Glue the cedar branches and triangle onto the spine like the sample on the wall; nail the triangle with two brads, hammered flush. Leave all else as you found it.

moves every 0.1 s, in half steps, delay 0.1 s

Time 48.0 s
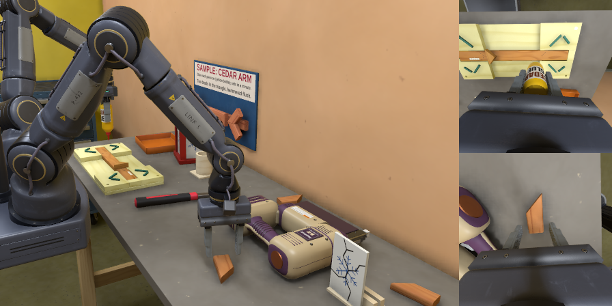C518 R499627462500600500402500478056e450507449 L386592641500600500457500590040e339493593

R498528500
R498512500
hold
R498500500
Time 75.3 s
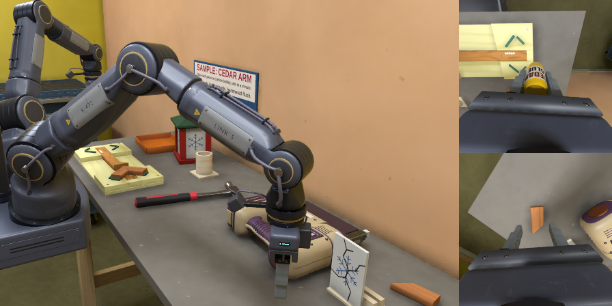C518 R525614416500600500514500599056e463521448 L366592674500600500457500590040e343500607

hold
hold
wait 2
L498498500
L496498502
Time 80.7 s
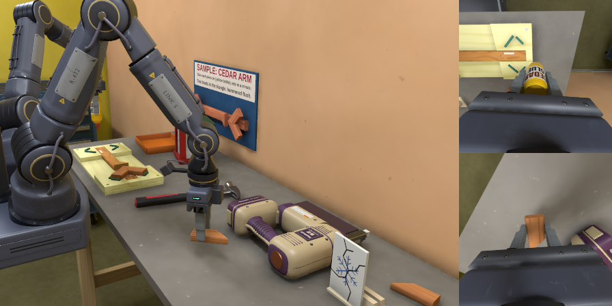C518 R485619475500600500519500598037e440496469 L366592674500600500457500590040e343500607

R435496595500502500500e469484550
R435494595e467486552
R435494593e467490550
R433494595e467492550
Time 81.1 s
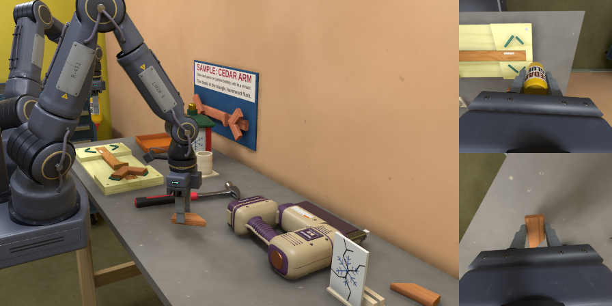C518 R471619495500600499520501598037e434493479 L366592675500600500457500590040e343500607

R435496593
R435494595502502500500
R435494593
R435494593
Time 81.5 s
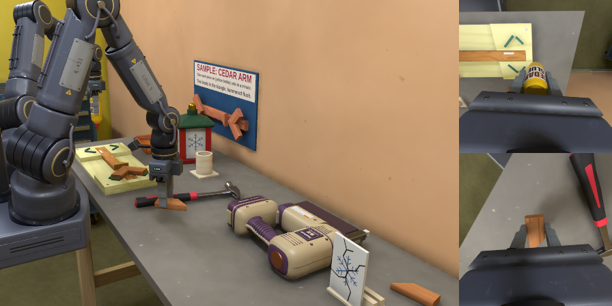C518 R458618515500600499520500598037e426492490 L366592675500600500457500590040e343500607

R435496593
R437496593
R435494595
R435494593502502502500
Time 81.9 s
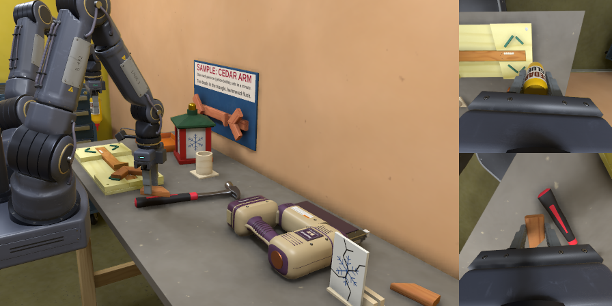C518 R444617535501600499521500598037e418492501 L366592675500600500457500590040e343500607

R435494593
R437494593
R435494593500500500500
R437496591
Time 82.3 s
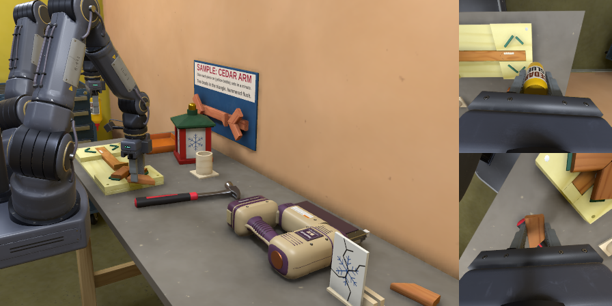C518 R431616555500600500522500598037e409495512 L366592675500600500457500590040e343500607

R435496593502502500500
R435494595
R435494593
R437494591
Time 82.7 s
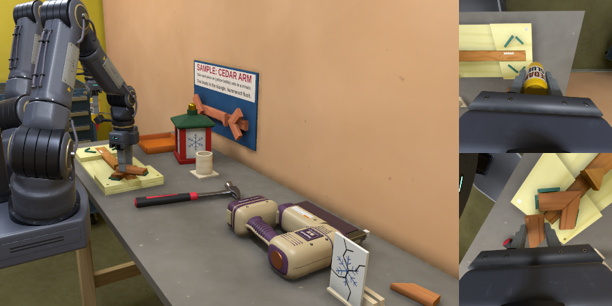C518 R417615574500600500523500597037e399501522 L366592675500600500457500590040e343500607

R437494591500502500500
R435494593
R435494593
R437494591
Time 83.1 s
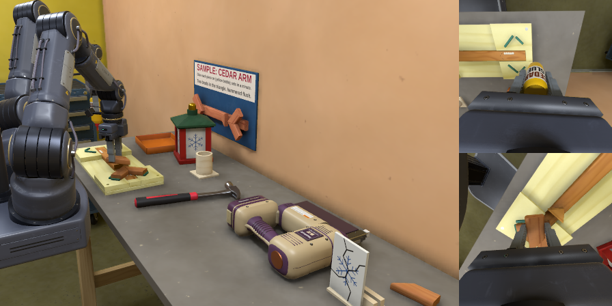C518 R404614594500600499524501597037e391510532 L366592675500600500457500590040e343500607

R443494581
R453496567
R467496546
R480498528502502500500
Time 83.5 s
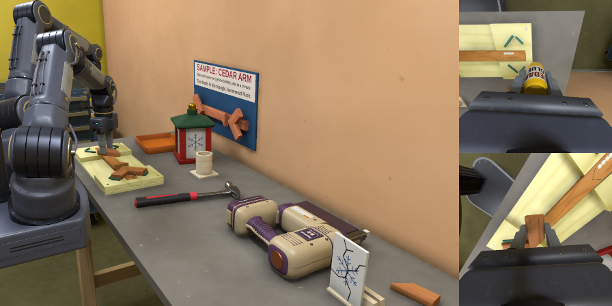C518 R392613611500600499523501597037e386521540 L366592675500600500457500590040e343500607

R490498512
R496498502
hold
hold
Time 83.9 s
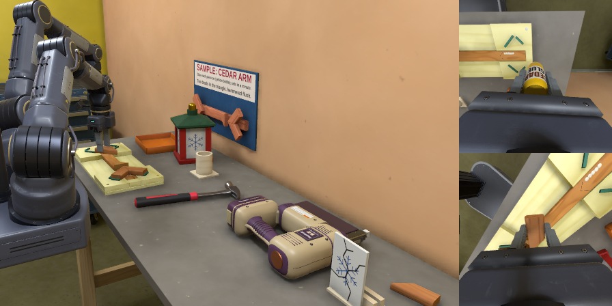C518 R389613615500600500524500597037e385524543 L366592675500600500457500590040e343500607

hold
hold
R502498498
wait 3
B500501500
B500508500
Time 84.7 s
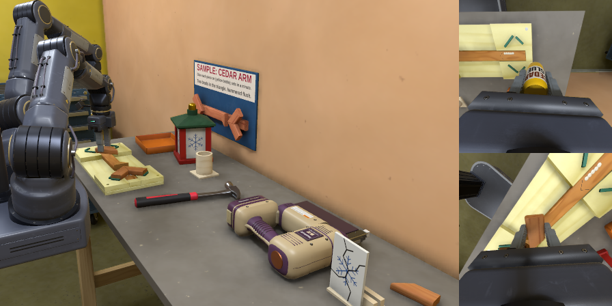C518 R390613615500600500524500597037e386524543 L366592675500600500457500590040e343500607

B500520500
B500535500
B500547501
B500555501
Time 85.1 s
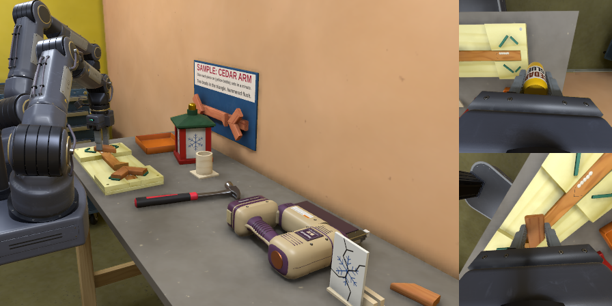C518 R386613621500600500524500597037e382524549 L362592680500600500457500590040e340500613

B501559501
R500498496 B501558500
B500552501
B500543501
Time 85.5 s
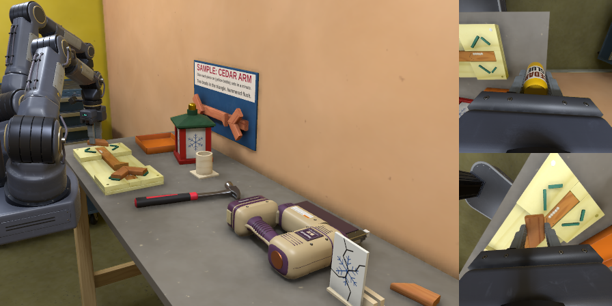C518 R374614642500600500524500597037e370524569 L349592701500600500457500590040e327500633

B500530501
B500516500
hold
hold
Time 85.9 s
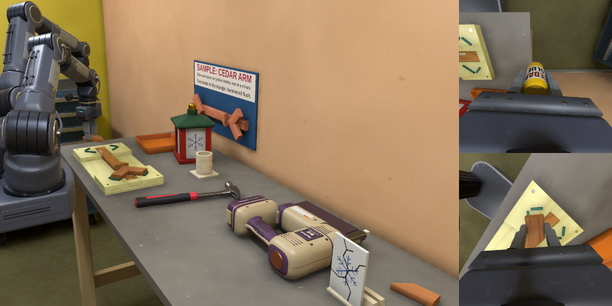C518 R366613653500600500524500597037e363524580 L342592713500600500457500590040e320500644

hold
hold
hold
hold
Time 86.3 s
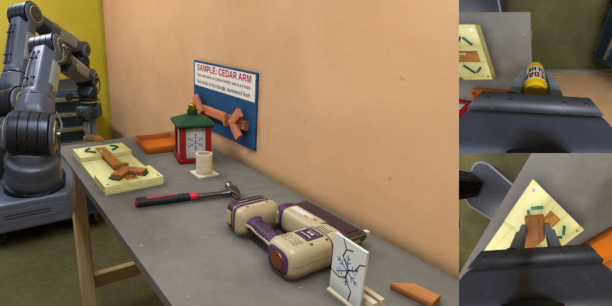C518 R367613653500600500524500597037e363524580 L343592712500600500457500590040e320500644

hold
hold
hold
hold
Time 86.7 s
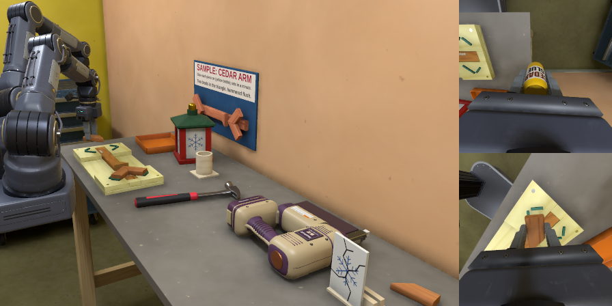C518 R367613653500600500524500597037e363524580 L343592712500600500457500590040e320500644

R502510498
R504522500
R504528500
R504526502
R506526500
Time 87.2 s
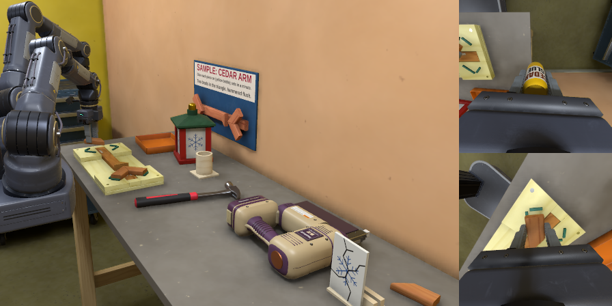C518 R367617653500600500524500597037e363526582 L343592712500600500457500590040e320500644

R506526500
R504522498
R500518498
R496512496
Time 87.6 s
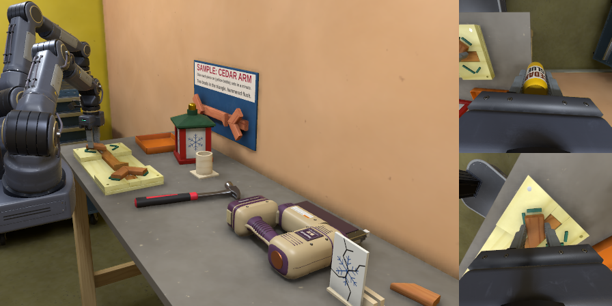C518 R369623654500600500524500597037e364529583 L343592712500600500457500590040e320500644

R494506494
R494504494
R496506496
hold
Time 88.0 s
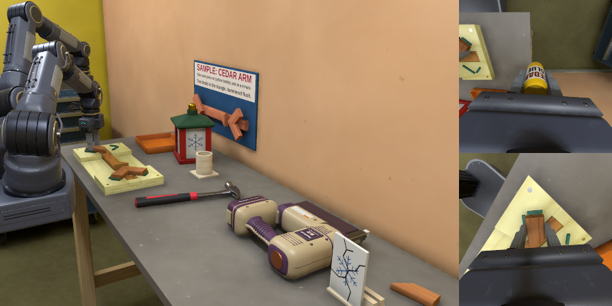C518 R368625654500600500524500597037e363530584 L343592712500600500457500590040e320500644

R498508496
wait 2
R498506496500500500513
R498504496
R498502496
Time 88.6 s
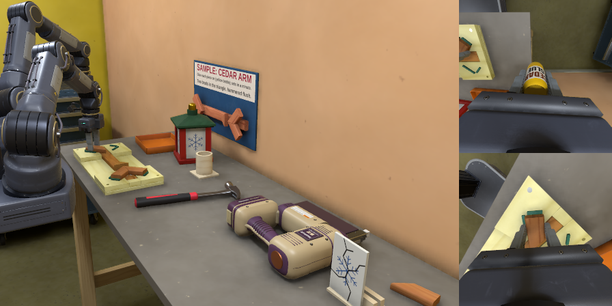C518 R368625654500600500524500597037e363530584 L343592712500600500457500590040e320500644

R498502496
hold
hold
hold
R500496498
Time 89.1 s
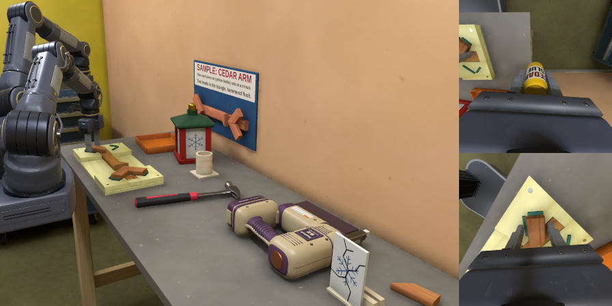C518 R368625653500600500524500597050e363530584 L342592712500600500457500590040e320500644

R500488498
R502474496 L500498496
R512458490500502500500 L504498488
R528448480500504500506 L512500476
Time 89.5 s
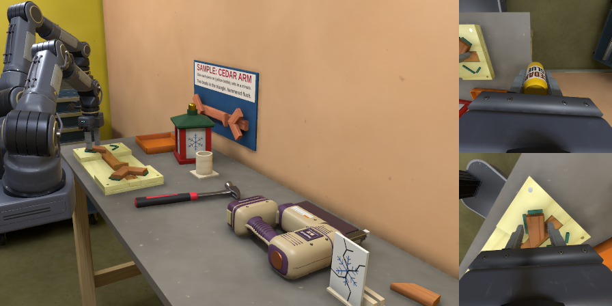C518 R368622653500600500524500597050e363529583 L343592712500600500457500590040e320500644

R557460465500506500500 L527502454
R581478451500508500500 L539504435
R595490443500510500500 L549504417
R597492441500512500500 L555506407
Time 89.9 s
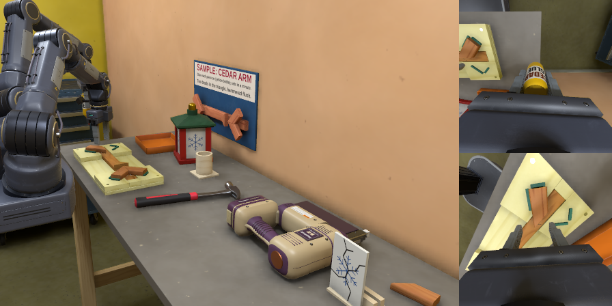C518 R381615646500600500529500596056e368520578 L349593702500600500456500590040e320498640

R595492443500512500500 L557508403
R597490443500510500500 L559508401
R597490443500510500500 L559508403
R597490441500512500500 L559508401
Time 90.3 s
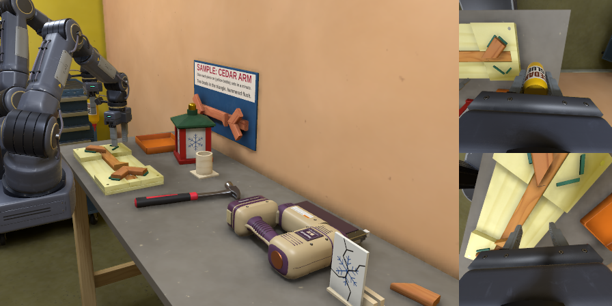C518 R401614635500600500536500593056e378513573 L361595683500600500456500590040e318494634

R595490443500512498500 L559508403
R595490443500510498500 L559508403
R597490443500510500500 L557510403
R597490441500512500500 L553512409
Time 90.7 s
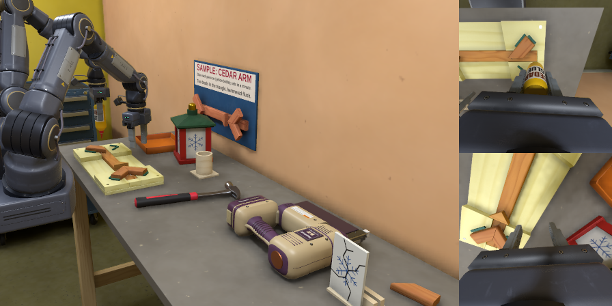C518 R421612624500600500543500590056e388509568 L374598663500600500457500590040e319492631

R597490443500512500500 L539524433
R597490443500510500500 L523536460
R595492445500510500500 L508536482
R595490443500512500500 L500526494
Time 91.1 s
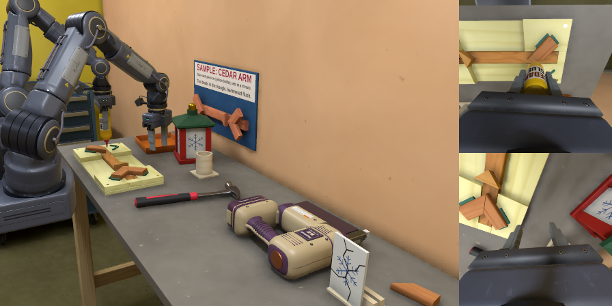C518 R441610613500600500550500586056e399507562 L381604652500600500457500590040e325493632

R595490443500512498500 L496512504
R597490441500512498500 L492504510
R597490443500510500500 L490498514
R595490443500510500500 L488496514
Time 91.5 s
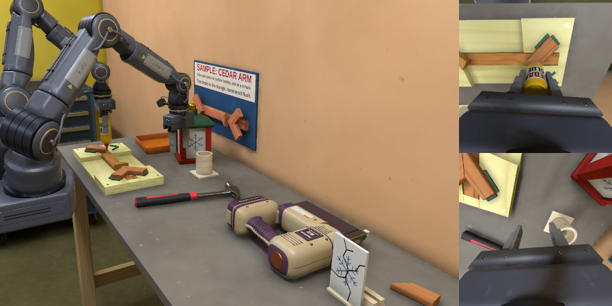C518 R461609602500600500557500582056e410508558 L380607653500600500457500590040e327494634

R597492441500510500500 L488498516
R597492441500512500500 L488498516
R597492443500512500500 L490498514
R595490445500512498500 L492496512
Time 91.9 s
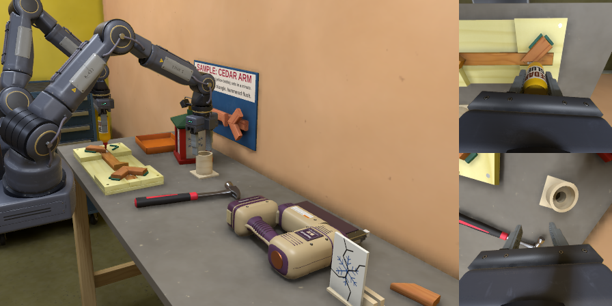C518 R481607590499600500564500577056e421512553 L378606656500600500457500590040e326494634

R595490441500510498500 L494486506
R595490443500510500500 L496474504
R595492443500512500500 L488460514
R595492445500512500500 L477454534
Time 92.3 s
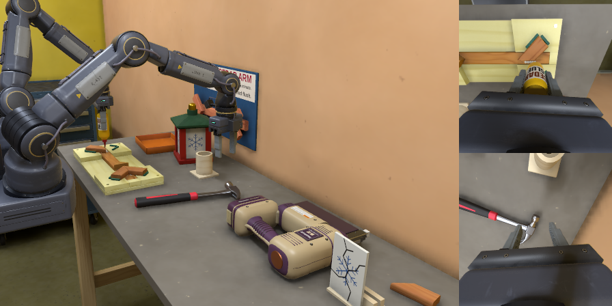C518 R502605579500600500569500572056e432520549 L377603658500600500456500590040e324493633

R581492451500510498500 L459462561
R571492457500508498500 L445474583
R548494471 L439482593
R530498482500502500500 L439484593
